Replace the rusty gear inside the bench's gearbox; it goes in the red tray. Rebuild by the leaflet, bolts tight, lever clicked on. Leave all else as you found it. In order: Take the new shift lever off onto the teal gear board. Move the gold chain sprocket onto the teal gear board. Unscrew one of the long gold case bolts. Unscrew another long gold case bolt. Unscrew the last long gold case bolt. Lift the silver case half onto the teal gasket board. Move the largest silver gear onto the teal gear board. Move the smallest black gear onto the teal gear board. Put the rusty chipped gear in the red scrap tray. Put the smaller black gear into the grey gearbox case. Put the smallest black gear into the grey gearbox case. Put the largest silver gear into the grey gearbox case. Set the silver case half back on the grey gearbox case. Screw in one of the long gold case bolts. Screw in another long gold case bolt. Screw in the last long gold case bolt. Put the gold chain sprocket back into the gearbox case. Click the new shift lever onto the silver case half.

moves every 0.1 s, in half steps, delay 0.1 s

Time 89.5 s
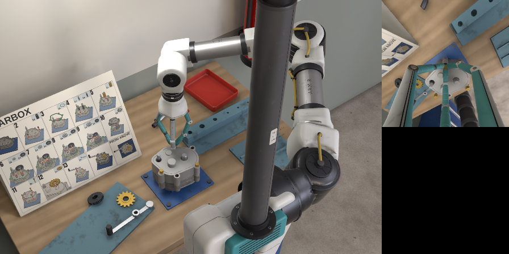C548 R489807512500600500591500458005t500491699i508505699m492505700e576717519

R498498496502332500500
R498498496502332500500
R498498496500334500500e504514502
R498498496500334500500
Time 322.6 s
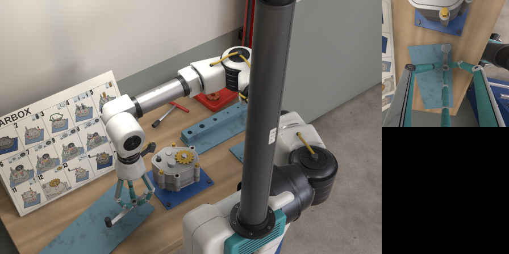C548 R462814465500600500530500405015t500486699i511508699m488508700e534734515

R504398504
R510406518500504500500
R529428553500512500500
R548450593500520500500t500520493i474482487m527484487
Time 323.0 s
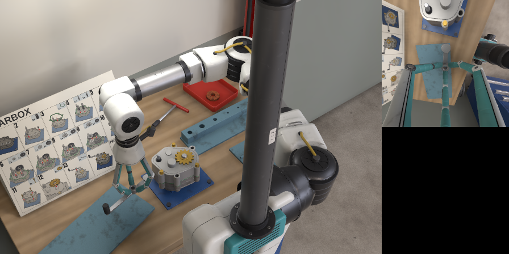C548 R462799466500600500530500404015t500486699i511508699m488508700e536726515

R565476628500526500500
R574492644500528500500
R571502632500526500500
R557508608500520498500e596506510
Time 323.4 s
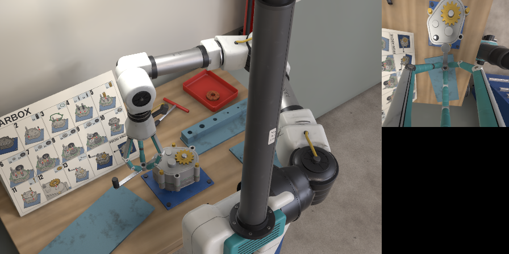C548 R470793483500600500518500402015t500486699i512508699m488508700e552724519

R538516571502514498500
R519522539
R508518516
hold
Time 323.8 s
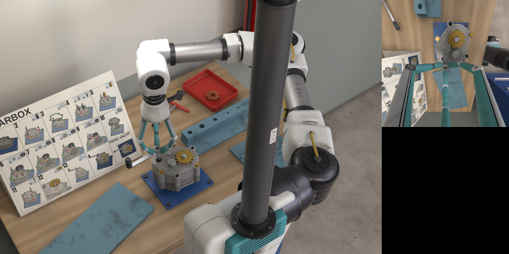C548 R478795497500600500509500400015t500486699i512508699m488508700e563725520

hold
hold
hold
R498508496500496502500
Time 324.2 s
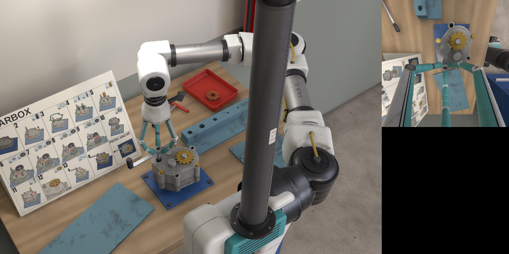C548 R478797498500600500508500400015t500486699i512508699m488508700e564726520

R498518496500494502500
R498526496
R500524498500496500500
R500524498
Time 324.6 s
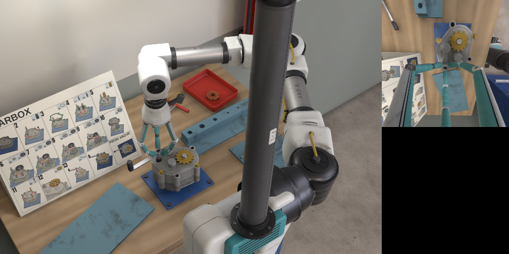C548 R478800498500600500511500401015t500486699i512508699m488508700e564727520

R500522498
R500522498
R498520496
R498520496
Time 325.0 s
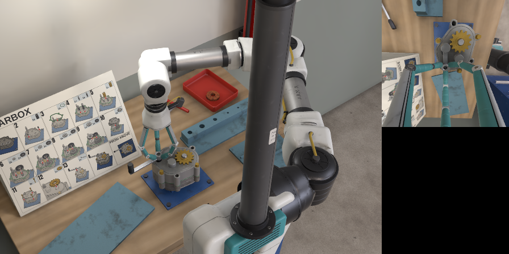C548 R478804498500600500511500401015t500486699i512507700m488508699e564729520

R500522496
R500528498
R500532498
Rt500522492i472485487m525485489
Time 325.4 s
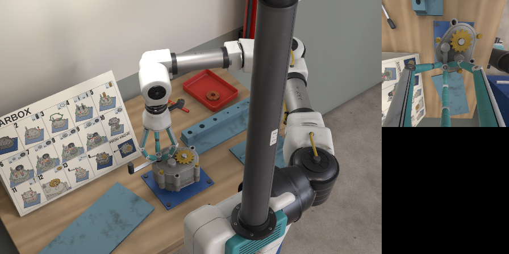C548 R478805498499600500511500401015t500485699i512507699m489507698e564730520

hold
R500520498
R500508498
R500498498
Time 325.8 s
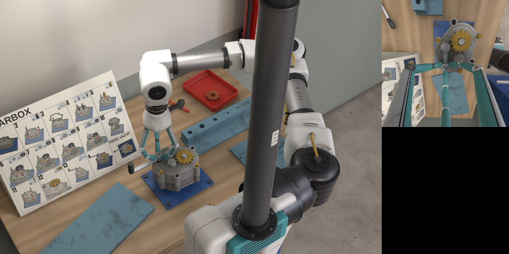C548 R478805498499600500511500401015t500485699i512507699m489507697e564731520

R500490498
R500490496
R498490496
hold
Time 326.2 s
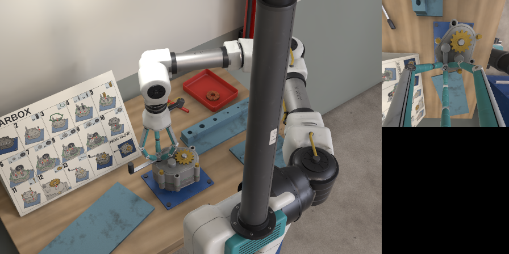C548 R478804498500600500511500401015t500486699i512508699m488508699e564730520

hold
R498496496t500511497i486491495m514492495
R498498496t500501500i499500500m500499500
Rt500499500i501500500m499500500
Rt500499500i501501500m498501500
R500484496t500498499i501501499
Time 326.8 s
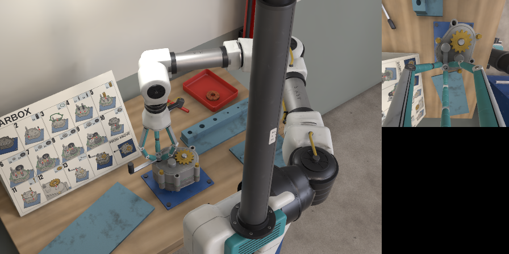C548 R478804498500600500511500401019t500484699i514509700m487509699e564730520

R500468496t500501499i498499499m501500499
R500446496t500496500i504502500m496502500
R500432498t500489501i510505500m490505500
R498412498t500483501i515508500m485508501
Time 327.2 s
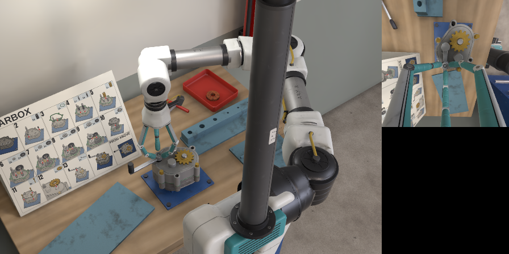C548 R478800498500600500511500401021t500483698i514509699m486509699e564728520

R500400498t500482500i516509499m484509500e500448494
R500404496t500482500i516509500m484509500e500452494
R500422496i512507500m488507500
R500452496
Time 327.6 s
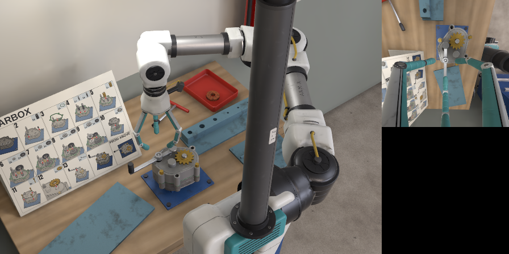C548 R478786498500600500511500401065t500460699i533519699m467520699e564721520

Rt500498500m497501500
Ri501500500
hold
hold
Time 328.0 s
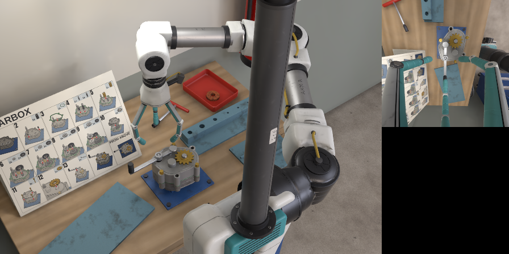C548 R478781498500600500511500401079t500454699i540523699m460523699e563719519

hold
hold
hold
hold
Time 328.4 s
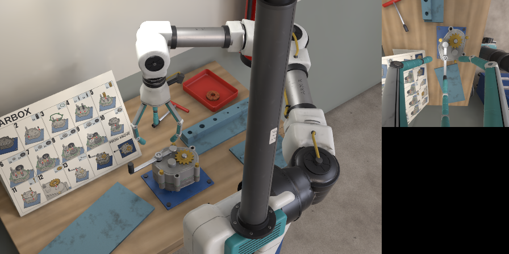C548 R478781498500600500511500401079t500454699i540523699m460523699e563718519

hold
hold
hold
hold
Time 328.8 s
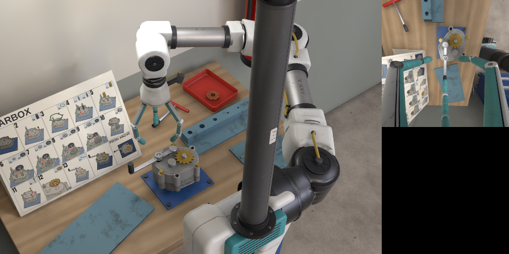C548 R478781498500600500511500401079t500454699i540523699m460523699e563718519

done
